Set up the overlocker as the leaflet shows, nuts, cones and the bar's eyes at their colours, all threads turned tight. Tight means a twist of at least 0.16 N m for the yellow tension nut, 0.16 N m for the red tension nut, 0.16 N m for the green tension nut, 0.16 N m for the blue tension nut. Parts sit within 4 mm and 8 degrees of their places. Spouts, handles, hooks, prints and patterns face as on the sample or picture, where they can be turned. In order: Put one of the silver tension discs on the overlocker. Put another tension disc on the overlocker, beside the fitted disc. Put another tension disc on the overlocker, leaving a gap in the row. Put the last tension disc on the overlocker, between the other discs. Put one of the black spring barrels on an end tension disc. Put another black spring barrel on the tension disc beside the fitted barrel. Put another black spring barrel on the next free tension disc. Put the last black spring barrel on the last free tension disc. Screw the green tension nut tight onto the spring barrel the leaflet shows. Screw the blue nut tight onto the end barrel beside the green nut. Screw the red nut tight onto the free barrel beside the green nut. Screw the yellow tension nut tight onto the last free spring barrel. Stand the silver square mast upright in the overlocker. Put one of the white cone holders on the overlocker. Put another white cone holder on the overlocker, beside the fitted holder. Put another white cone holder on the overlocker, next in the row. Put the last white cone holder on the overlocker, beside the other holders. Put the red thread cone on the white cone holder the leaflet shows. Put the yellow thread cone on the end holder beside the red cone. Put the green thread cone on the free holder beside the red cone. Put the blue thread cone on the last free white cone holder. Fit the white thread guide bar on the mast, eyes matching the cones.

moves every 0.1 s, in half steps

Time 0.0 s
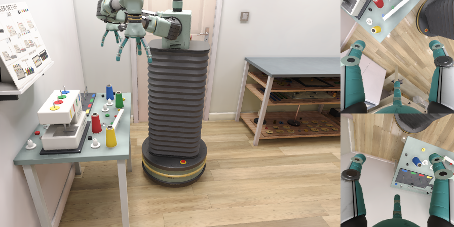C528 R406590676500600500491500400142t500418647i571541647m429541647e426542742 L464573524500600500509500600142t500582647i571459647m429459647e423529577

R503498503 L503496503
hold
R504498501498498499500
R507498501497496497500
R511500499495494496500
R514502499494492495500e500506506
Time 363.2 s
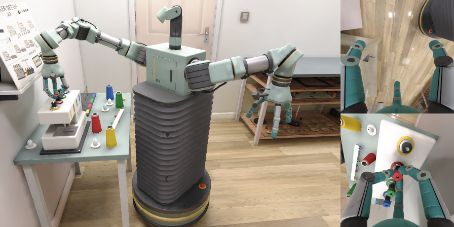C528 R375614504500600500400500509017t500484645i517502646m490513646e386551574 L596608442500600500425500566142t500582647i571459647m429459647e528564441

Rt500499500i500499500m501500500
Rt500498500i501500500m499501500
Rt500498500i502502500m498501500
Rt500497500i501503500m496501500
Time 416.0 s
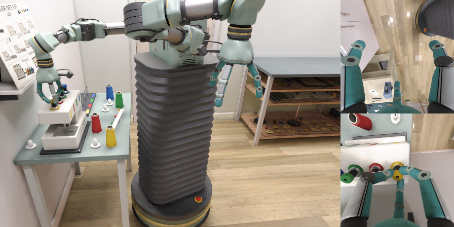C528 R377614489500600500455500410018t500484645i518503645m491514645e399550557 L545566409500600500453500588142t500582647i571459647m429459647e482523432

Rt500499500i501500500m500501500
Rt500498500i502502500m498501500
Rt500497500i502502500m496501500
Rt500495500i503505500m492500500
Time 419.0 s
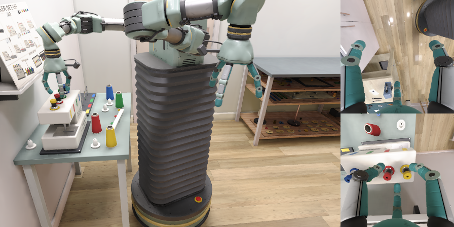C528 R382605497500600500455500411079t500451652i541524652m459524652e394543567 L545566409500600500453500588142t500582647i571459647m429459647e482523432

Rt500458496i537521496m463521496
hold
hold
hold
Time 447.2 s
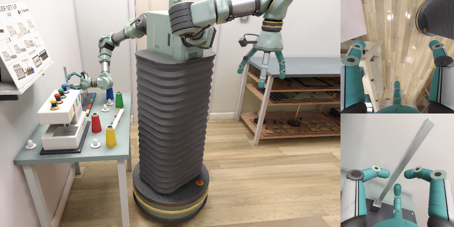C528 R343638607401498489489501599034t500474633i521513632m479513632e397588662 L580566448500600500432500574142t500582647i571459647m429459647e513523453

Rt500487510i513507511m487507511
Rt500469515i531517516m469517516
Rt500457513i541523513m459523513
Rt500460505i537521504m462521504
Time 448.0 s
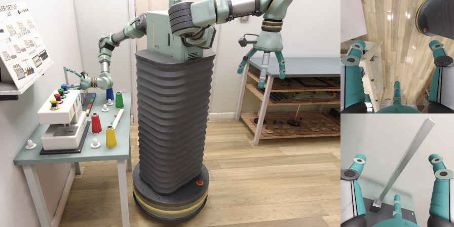C528 R343638607401498489489501599142t500418647i571541647m430541646e397588662 L580566448500600500432500574142t500582647i571459647m429459647e513523453

Rt500499500
Rt500508500i495497500m505497500
Rt500514500i490494500m511493500
Ri490494500
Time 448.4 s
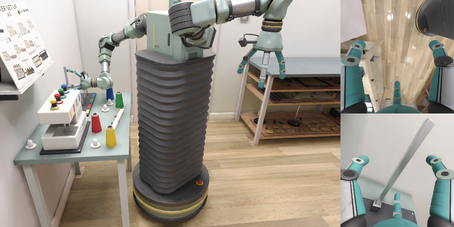C528 R343638607401498489489501599129t500428647i564537647m437536647e397588662 L580566448500600500432500574142t500582647i571459647m429459647e513523453

Rt500509500i490494500m510494500
Rt500506500i490494500m510494500
Rt500505500i490494500m510494500
Rt500505500i490494500m510494500
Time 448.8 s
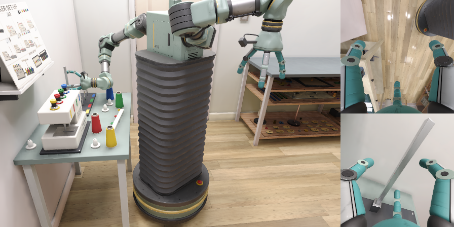C528 R343638607401498489489501599106t500436647i552530647m448530647e397588661 L580566448500600500432500574142t500582647i571459647m429459647e513523453

Rt500506500i490494500m510494500
Rt500507500i490494500m510494500
Rt500508500i490494500m510494500
Rt500509500i490494500m510494500
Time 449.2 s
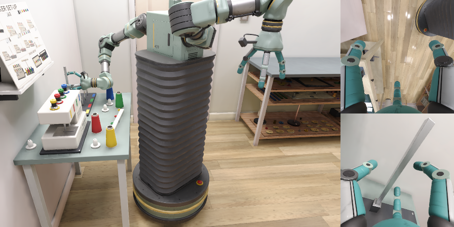C528 R343638607401498489489501599083t500444647i541523647m460523647e397588661 L580566448500600500432500574142t500582647i571459647m429459647e513523453

Rt500509500i490494500m510494500
Rt500509500i489494500m511494500
Rt500511500i489494500m511494500
Rt500512500i489494500m511494500
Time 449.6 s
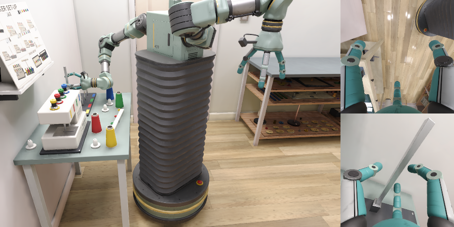C528 R343638607401498489489501599057t500456647i529517647m472516647e397588661 L580566448500600500432500574142t500582647i571459647m429459647e513523453

Rt500512500i495497500m505497500
Rt500512500i495497500m504498500
Rt500510500i498499500
Rt500509497i486492494m514492494
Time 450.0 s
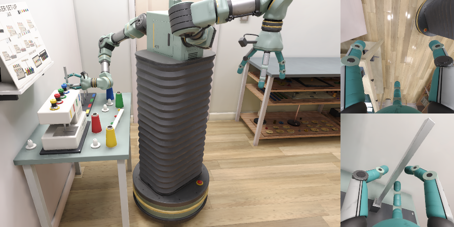C528 R343638607401498489489501599040t500470647i523513647m477513647e397588661 L580566448500600500432500574142t500582647i571459647m429459647e513523453

Rt500504500i499499500m501499500
Rt500508497i490494496m510494496
Rt500498501i506503502m494503502
Rt500500501
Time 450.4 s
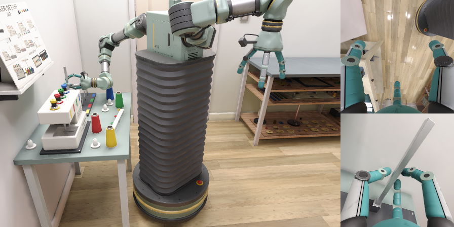C528 R343638607401498489489501599027t500475645i518510645m482510645e397588661 L580566448500600500432500574142t500582647i571459647m429459647e513523453

R502496500
hold
Rm499501501
R500496502
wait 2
R502496502
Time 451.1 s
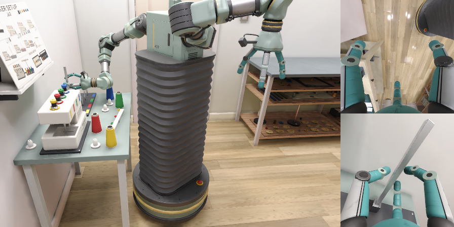C528 R343638607401498489489501599036t500474647i523513646m477513647e397587662 L580566448500600500432500574142t500582647i571459647m429459647e513523453

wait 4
R502496500
hold
hold
R500496502
hold
hold
R508498501
R527500505
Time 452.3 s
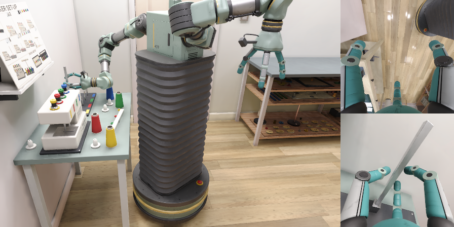C528 R343638607401498489489501599036t500474647i523513646m477513647e397587662 L580566448500600500432500574142t500582647i571459647m429459647e513523453

R547502508
R562502510499500494500
R570502509496500484500
R570504507494502467500
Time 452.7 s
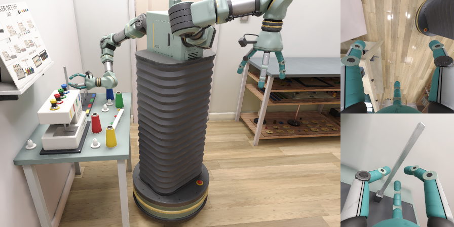C528 R351638609401501489489502599036t500474647i523513646m477513647e399588664 L580566448500600500432500574142t500582647i571459647m429459647e513523453

R571510503491502447500
R571518503487504433500
R573528502486506423500
R573536504487508419500
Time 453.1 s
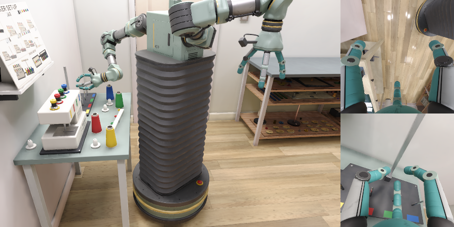C528 R363642609406533490493511599036t500474647i523513646m477513647e400582669 L580566448500600500432500574142t500582647i571459647m429459647e513523453

R573540504487510415500
R573542506489512415500
R575540506490516413500
R581536505493518414500
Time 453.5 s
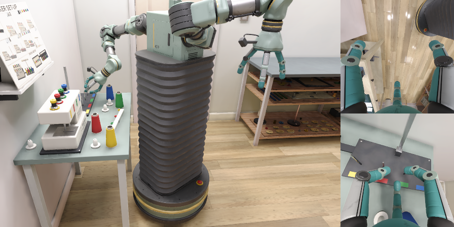C528 R375651610431572492507518598036t500474647i523513646m478513647e399572672 L580566448500600500432500574142t500582647i571459647m429459647e513523453

R589528504495520414500
R601518505497522416500
R608512506499524419500
R606514506503524429500
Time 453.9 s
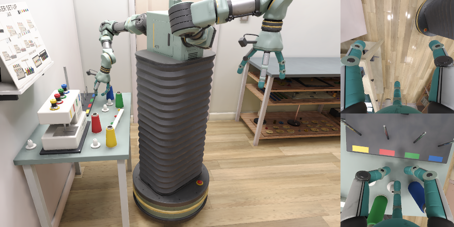C528 R392656611472596496526512596036t500474647i523513646m478513647e398566674 L580566448500600500432500574142t500582647i571459647m429459647e513523453

R592520506504522441500
R565526503505516459500
R539526503503508475500
R519518504
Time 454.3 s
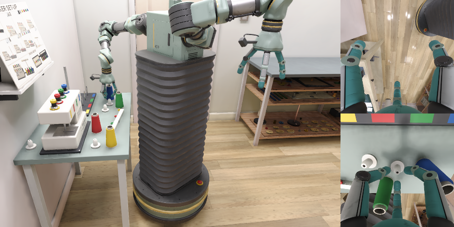C528 R405660611498600499538501593036t500474647i523513646m478513647e397567673 L580566448500600500432500574142t500582647i571459647m429459647e513523453

hold
hold
hold
R502514502
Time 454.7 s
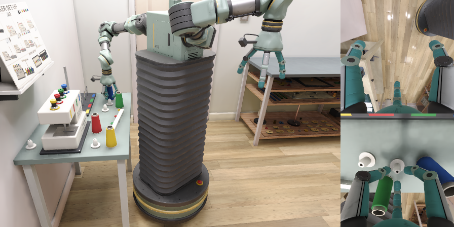C528 R406661612500600500538500593036t500474647i523513646m478513647e397567673 L580566448500600500432500574142t500582647i571459647m429459647e513523453

R502530502500502500500
R502544502e494524483
R502544502
R502532502
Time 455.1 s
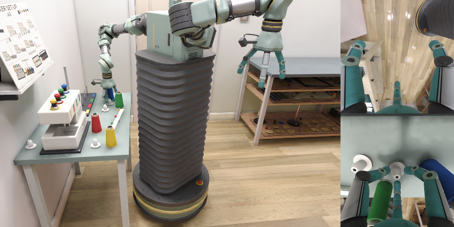C528 R406668612500600500538500592036t500474647i523513646m478513647e397570671 L580566448500600500432500574142t500582647i571459647m429459647e513523453

hold
hold
hold
hold
Rt500505500i496498501m505497500
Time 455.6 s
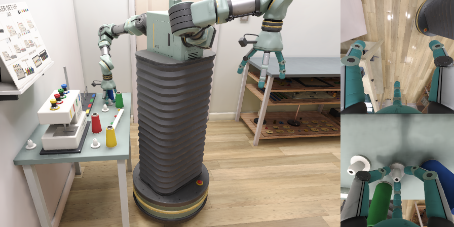C528 R406669612500600500538500592036t500474647i523513646m478513647e397572670 L580566448500600500432500574142t500582647i571459647m429459647e513523453

R500498500
Rt500505500i496498500
Rt500505500i495497500m505497500
Rt500505500i495497500m505497500
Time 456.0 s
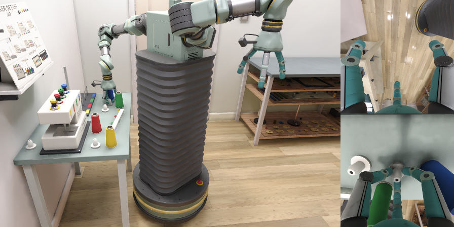C528 R406669612500600500538500592023t500481647i518510647m483510647e397572670 L580566448500600500432500574142t500582647i571459647m429459647e513523453

Rt500505500i495497500m505497500
Rt500505500i495497500m505497500
Rt500502499i496498498m503498498
Rt500506497i491495495m508495495
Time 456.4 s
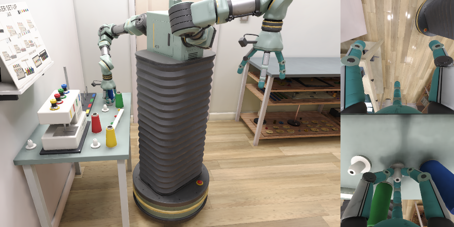C528 R406669612500600500538500592018t500483647i515509648m485508647e397572670 L580566448500600500432500574142t500582647i571459647m429459647e513523453

Rt500510495i486492492m513492492
Rt500511494i486492492m514492492
hold
Rm513493493
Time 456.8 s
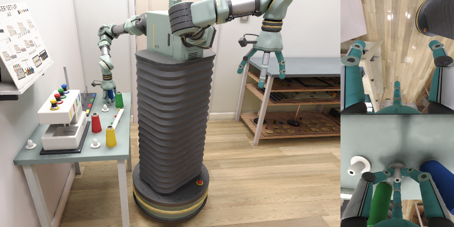C528 R406669612500600500538500592016t500484646i514509647m486507646e397572670 L580566448500600500432500574142t500582647i571459647m429459647e513523453

hold
hold
R498484500
R490468501500504500500
R466454504500514500500
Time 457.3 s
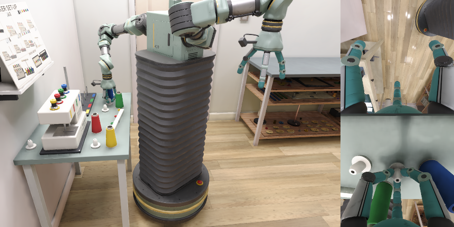C528 R405668612500600500539500592016t500484646i514509647m486507646e397571671 L580566448500600500432500574142t500582647i571459647m429459647e513523453

R443448512502526500500
R425446526502536500500
R416446539500544500500
R416446551500548500500i487491493
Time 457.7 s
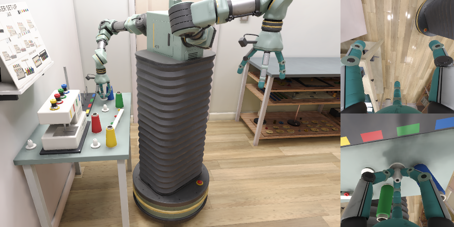C528 R395659615500600501554499584016t500484646i514509647m486507646e398563674 L580566448500600500432500574142t500582647i571459647m429459647e513523453

R417448559500550500500
R417448561500548502500
R417450561500548502500
R417450561498550502500
